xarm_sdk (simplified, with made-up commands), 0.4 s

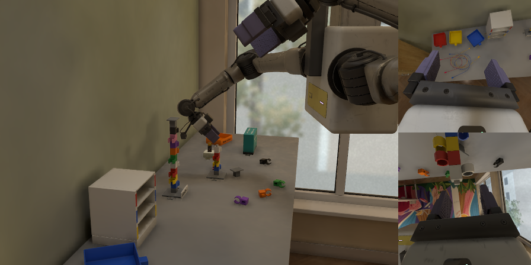R 369 -513 174, -71 4 -71, -4 -100 -1, 60. L 325 388 607, 76 -16 -63, -40 -88 -26, 94. Base. Camera 419 1217 643, 1 -97 -25, -100 -1 0
right.set_servo_cartesian([369.0, -513.5, 173.5, -178.9, 45.0, -1.8])
right.set_gripper_position(541)
left.set_servo_cartesian([324.6, 387.9, 607.5, -157.4, -47.1, -41.5])
left.set_gripper_position(850)
base.move(0.0, 0.0, 0.0)

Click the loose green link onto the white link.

right.set_servo_cartesian([345.7, -501.8, 174.6, -178.2, 29.0, 7.2])
left.set_servo_cartesian([324.6, 387.9, 607.4, -157.4, -47.1, -41.5])
base.move(0.1, 0.2, 0.0)
